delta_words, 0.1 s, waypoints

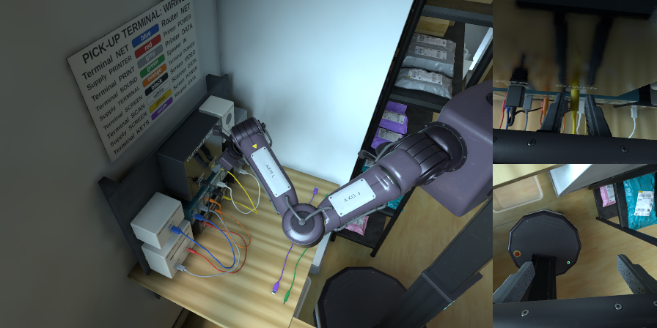R 511 1000 817, 13 99 10, 61 -16 77, 110. L -92 820 764, -51 82 25, 43 0 90, 26. Base. Camera 1110, 0 73 69, 100 0 0

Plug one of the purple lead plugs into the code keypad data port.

R right 0 L right 27 up 26 near 1 tipaway 0 B500500500
